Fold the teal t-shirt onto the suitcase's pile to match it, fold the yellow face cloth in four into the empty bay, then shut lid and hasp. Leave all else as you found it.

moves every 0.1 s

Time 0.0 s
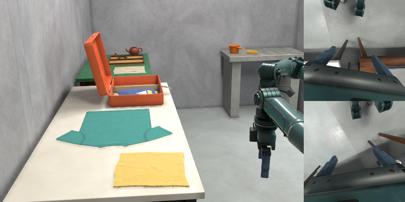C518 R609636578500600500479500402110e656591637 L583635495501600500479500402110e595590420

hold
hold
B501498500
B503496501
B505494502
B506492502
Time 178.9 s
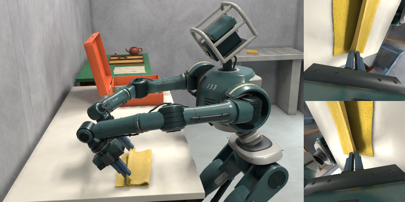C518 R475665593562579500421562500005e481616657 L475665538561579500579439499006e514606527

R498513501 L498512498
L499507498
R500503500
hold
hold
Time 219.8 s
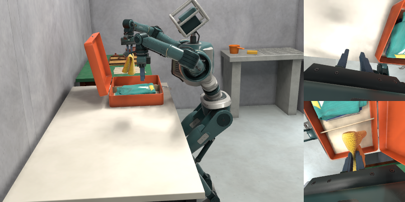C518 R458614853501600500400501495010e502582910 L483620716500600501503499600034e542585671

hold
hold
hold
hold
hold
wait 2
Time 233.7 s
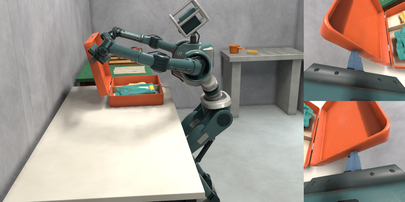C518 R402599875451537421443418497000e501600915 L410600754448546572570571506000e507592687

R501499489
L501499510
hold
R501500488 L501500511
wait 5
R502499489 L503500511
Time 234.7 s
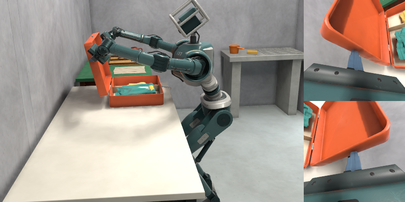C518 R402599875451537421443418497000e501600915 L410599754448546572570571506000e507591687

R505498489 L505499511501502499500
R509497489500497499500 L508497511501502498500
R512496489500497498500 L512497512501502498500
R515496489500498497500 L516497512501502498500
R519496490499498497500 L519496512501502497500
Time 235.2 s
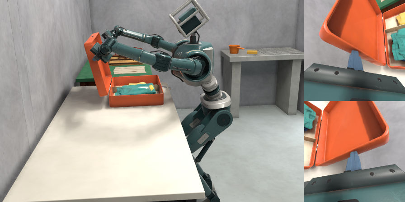C518 R406598875452539422440420497000e505600918 L414598754449547572572569506000e510591685

R521496490499497497500 L521496513501502496500
R522496492500497496500 L522498512501502496500
R524497492500497496500 L525498511501502496500
R525498492500498496500 L525500512501502496500
R525499492500498496500 L525501512500503495500
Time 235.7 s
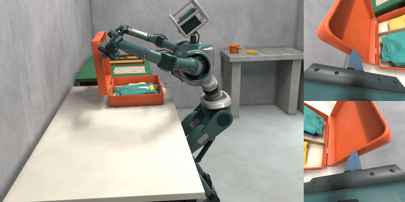C518 R418596875454542422435424497000e513601924 L426596755451549572576564508000e517589680

R525500492500497496500 L525502512500503495500
R525502492500497496500 L525504512501503495500
R525503492500497496500 L525505512501503495500
R525504492500497496500 L524506512500502495500
R525506492501497495500 L524508512500502495500
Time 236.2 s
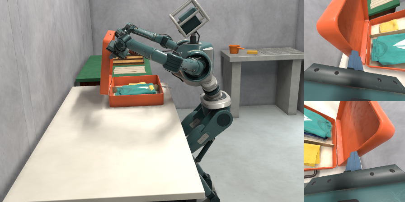C518 R431597876456544422431428498000e523603929 L439596756456552573581558508000e524590676

R524507492501496495500 L524509512500503495500
R524509492500496495500 L523511512501503495500
R522509492500497495500 L522512512501502495500
R521510492501497496500 L520512511500502495500
R515509497500499497500 L517512510499502495500
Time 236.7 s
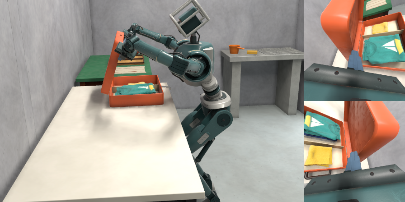C518 R443600874462548421426433495000e531605932 L450600758459554574585553508000e530592673

R513508500500500497500 L514511508499502496500
R511506499 L511510507500501496500
R510505497500499498500 L509508507500501497500
R507504498 L506506507
L503504506
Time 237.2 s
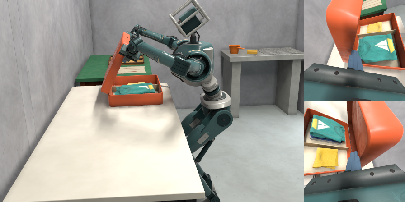C518 R449603873464549421423436495000e536607933 L456603760463556574587549507000e532593672

hold
hold
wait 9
L500501496
L501502493
L501501490500500499500
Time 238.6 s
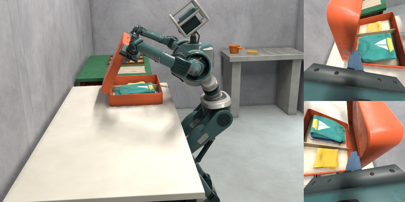C518 R449604873464549421423436495000e536607933 L457604759463556574587548506000e532594671

L501500489
L501500489
L501501490
L500501493
hold
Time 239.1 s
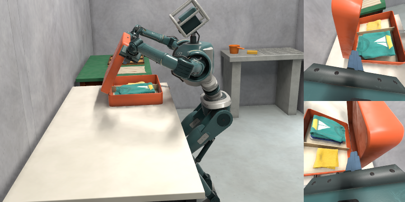C518 R449604873464549421423436495000e536607933 L457604754464556574588548506000e535596670

L500500500
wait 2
R501501500
R503502500
R506503500
R507504501
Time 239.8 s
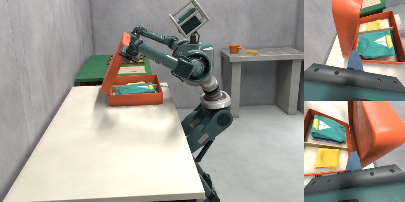C518 R451604873464549421423436495000e537607933 L457604754464557574588548506000e535596670

R508505501
R507505500
R504503500
hold
R500501500
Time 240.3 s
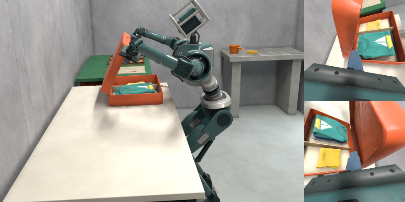C518 R453606873464549421423436495000e540608934 L457604754464557574588548506000e535596670

hold
hold
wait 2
L498492498498499497500
L496483496495498493500
L494475495493497490500
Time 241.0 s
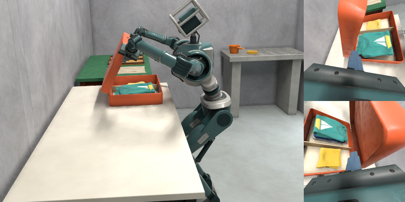C518 R453606873464549421423436495000e540608934 L456600753466561571590543506000e532593672

L493471495492497487500
L492471495491497486500e477467522
L491473497490496486500
L490474501490496487500
L488475506489497488500
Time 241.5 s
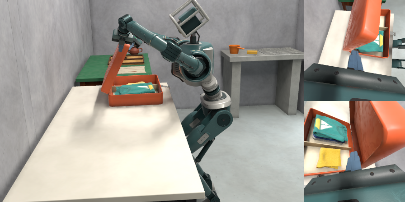C518 R453606873464549421423436495000e540608934 L451585751480580557598520506000e520576685

L487477514489498489500
L486479523489499490500
L489486527490499492500
L492493529491499494500
L494498530494499496500
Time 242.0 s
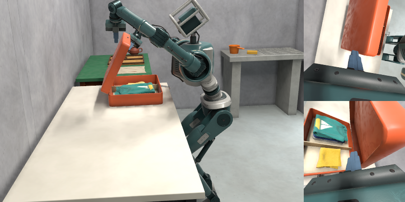C518 R453606873464549421423436495000e540608934 L445576764494592539600504506000e506563710

L495500533497499497500
L496501534498500498500
L496501535498500499500e493494529
L497501535
L498501534499500500500
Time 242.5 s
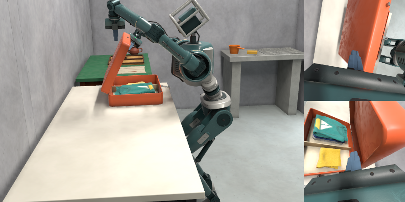C518 R453606874464549421423436495000e540608934 L444576782497594535600501507000e501560726

L501502531
L503502528
L503501522
L502501516
L502501509
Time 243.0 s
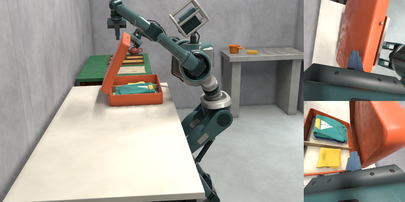C518 R453606873464549421423436495000e540608934 L445577796497594534600500506000e500559736

hold
L500500500
hold
hold
R502501500 L503502500
R503502501 L506504500500499499500
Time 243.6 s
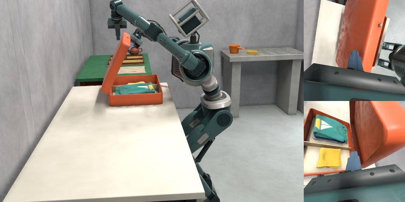C518 R453606873464549421423436495000e541608934 L446578797497594534600500506000e500559735

R505503501 L510504500
R507505501 L513505501
R509507500 L516505501
R510508500 L517506502
R510509501 L516507502e508496486
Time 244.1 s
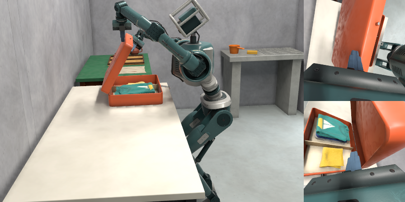C518 R457609874464549421423436495000e545609934 L453580798498594534600500507000e502559728

R510509501 L516507501
R509508501 L515507501
R507506501 L513507501
R505505500 L510505501
R503503500 L507503501
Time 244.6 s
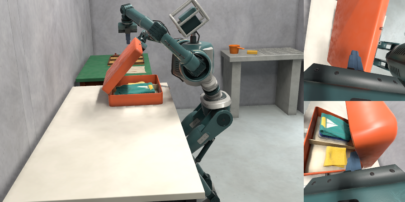C518 R462614874464549421423436495000e551610935 L461584798498594534600500507000e505557722

L503502500
R500501500
hold
R500500500
L501501500
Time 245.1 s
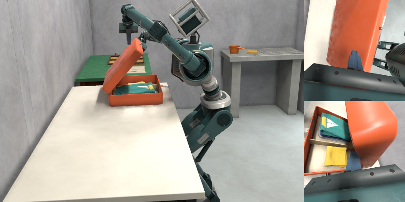C518 R462614874464549421423436495000e551611935 L462584798498594534600500507000e505557721

R502503501500500499500 L506504500500501500500
R504507501501500497500 L511507500
R507510501501500495500 L513509500
R510512502501500494500 L514511499
R512514503501500492500 L516513499
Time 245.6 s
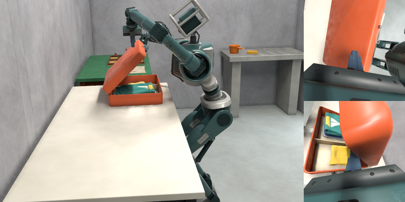C518 R466619875469553421418443494000e553611935 L468589798498594534600500506000e507558717

R513516503500500491500 L518515498
R512517503500500490500 L519517498
R513519503501500489500 L519519498e508501488
R512519503501500489500 L518520499
R511519503501500489500 L518521499
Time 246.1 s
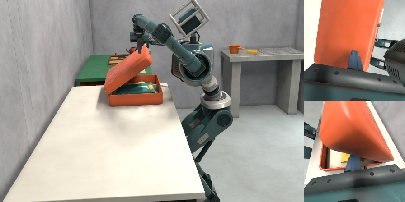C518 R473629877480559422409460494000e557611935 L479599797498594534600500506000e510559710

R509519503501500489500 L517521498
R508519502501500490500 L515522497
R508518502501500490500 L514523497
R507517502501500490500 L514523498
R506517502501500490500 L512522498
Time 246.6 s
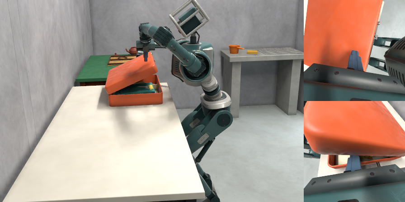C518 R477639878492563423402479494000e556611935 L487612795498594534600500506000e511562704

R505516502501500490500 L510520498e502501495
R504514502501500491500 L509519498
R503512502501500493500 L508517498
R502510501501500494500 L506514498
R501507501501500495500 L504511499
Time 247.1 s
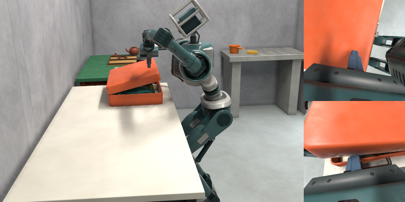C518 R480646879501564423400494493000e553610935 L491621794498594534600500506000e512563702

R500505500500500497500 L503508499
R500504500500500498500 L502506499
L501503499
L500501500
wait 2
R500499500
R501501501
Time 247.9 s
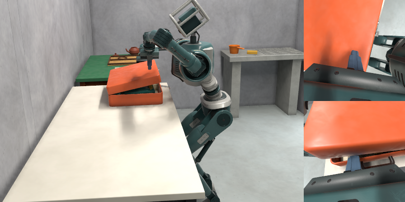C518 R480648879503564424400497493000e552610935 L492623794498594534600500506000e511564702

R501503503500500499500
R501504504500500498500
R501504503
R500504503500500499500
R500504503500500499500
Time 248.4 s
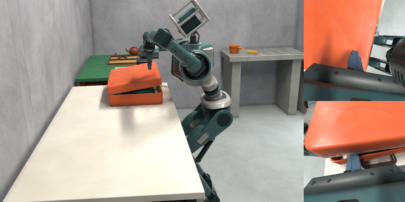C518 R480650881504564424400499493000e552610935 L492623794498594534600500506000e511564702

R500503503500500499500
R500502503500500499500
R500502502
R500502502
R500502502
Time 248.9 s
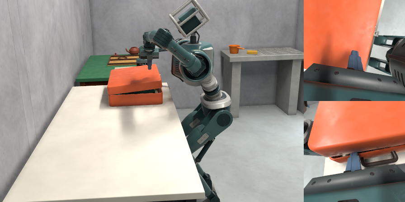C518 R480652882505565424400500493000e552610935 L492623794498594534600500506000e511564702

R500501502
R500501502
R499501502
R499501502
R500501501
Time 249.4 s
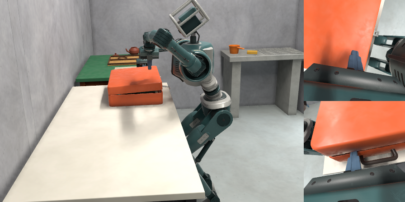C518 R480653883505565424400500493000e552610935 L492623794498594534600500506000e511564702

R500501501
R500501501
R500501501
R500501502
R500501502
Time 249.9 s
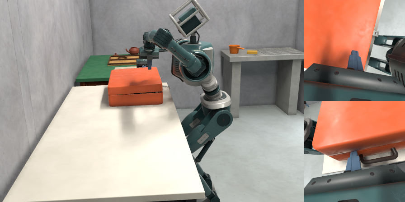C518 R480654884505565424400500493000e552610935 L492623794498594534600500506000e511564702

hold
R500501502
R500501503
R500500503
R500499503
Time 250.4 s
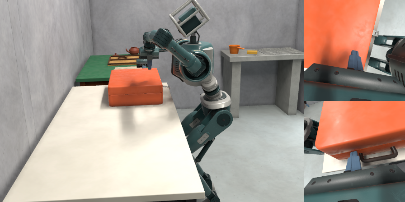C518 R480654885505564424400500493000e552610935 L492623794498594534600500506000e511564702

R500499503
R500500502
R500500501
hold
hold
R500499502 L500498489498499500500
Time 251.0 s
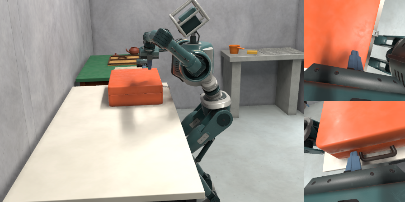C518 R480654886505564424400500493000e552610935 L492623794498594534600500506000e511564702

R499499505 L500497476496498499510
R499497506 L499496464494497499508
R499496507 L498495457492496499509e521504479
R500495507 L498496454492496498500e522505479
R500494506 L498497452492496498509
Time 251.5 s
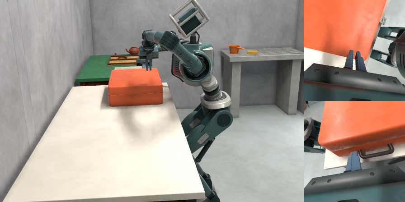C518 R480652889505564424400500493000e552610935 L491621774498597523599499512009e520567691

R499493505501500502500 L497499452491496498500
R498492505502501503500 L497501453491496498507
R498491505503501504500 L496503453492496499500e518512483
R497489504503501504500e505503500 L496504454492497499505e518512484
R497489503503501504500 L496505458493497499500e514513487
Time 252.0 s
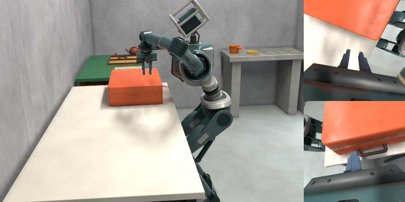C518 R479647892500568426400494495000e554610935 L488622748499600508598499520027e530574680

R497490502503501504500 L496505462493497499503e512512489
R498492501502501503500 L496505469494497499500e509509492
R498493501501501502500 L497504477496498499500
R498496501501500501500 L498502488
hold
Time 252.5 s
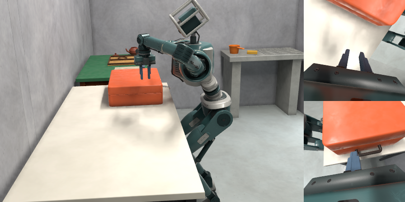C518 R477643893496570429401490496000e555611935 L486624733500600500597500524030e535579676

R500500500
hold
hold
B495500500
B485500500
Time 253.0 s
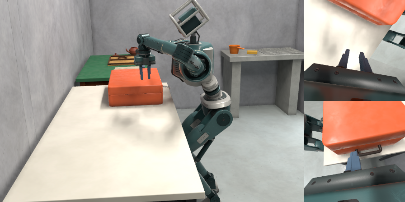C518 R478643893496570429401490495000e555611935 L487624733501600500597499524030e535579676

B475500501
B465500501
B457500501
B449500502
B443501502
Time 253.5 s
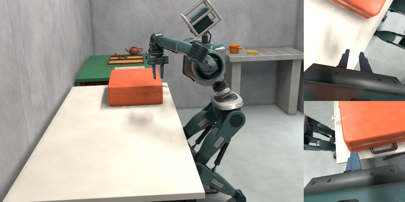C518 R498643894496570429401490495000e575611936 L508624734500600500597500524030e556579677

B439501502
B436500502
B435500502
B434500502
B436500502
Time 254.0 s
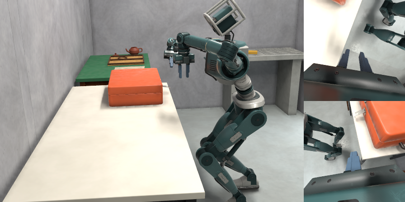C518 R533643895497570429401490494000e610611938 L544624736500600500597500525030e593579679

B440500501
B444501501
B450501502
B457500502
B466500501
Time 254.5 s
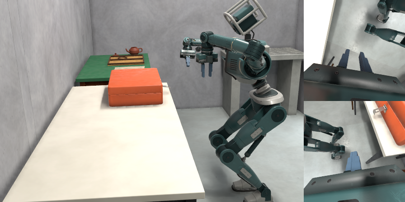C518 R562643896497570429401490494000e639611939 L574624737500600500597500525030e623579680

B476500500
B487500500
hold
hold
hold
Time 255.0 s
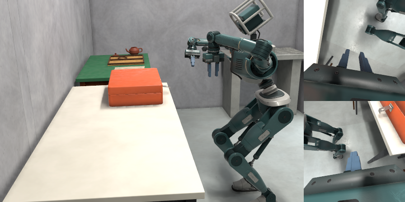C518 R569643897497570429401490494000e645611940 L581624737500600500597500525030e630579681

hold
hold
hold
R497501492502501503500
R493502482505502507500
R489504474508503511500
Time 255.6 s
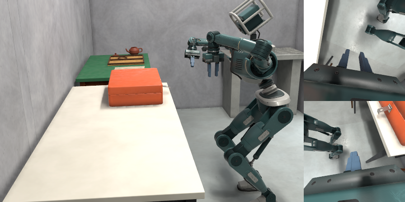C518 R567644893493573432401485494000e646611940 L581624737500600500597500525030e630579681

R486505469509503513500
R485506467509503514500
R485506468509504514500
R484506467510504514500
R484506467510504514500
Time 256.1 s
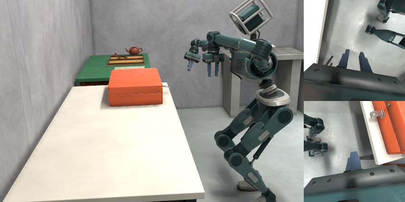C518 R559647875469579447408461496000e642610940 L581624737500600500597500525030e630579681

R483506468510504514500
R483506469509504514500
R484507469508503512500
R484507468507502510500
R484508468506502509500
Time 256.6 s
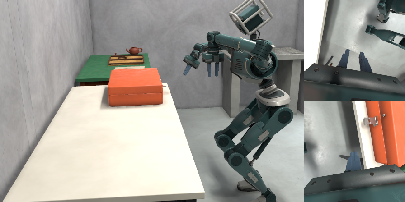C518 R550651857449577463419442492000e624611938 L581624737500600500597500525030e630579681

R483509468506503509500e455501485
R483509469506503509500
R482509469506502509500
R482511470505502509500
R483512470505503509500
